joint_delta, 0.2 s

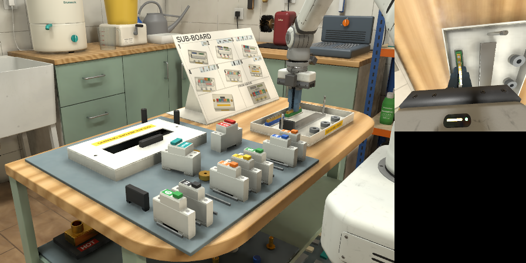R joints 42 50 84 0 46 49, 520 -419 36, 0 0 -100, -100 3 0, 7. Torso joints 506. Base. Camera -10 674 373, 62 -71 -34, -76 -65 -1

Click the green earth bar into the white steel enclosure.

R500497501499503501493 B500500500
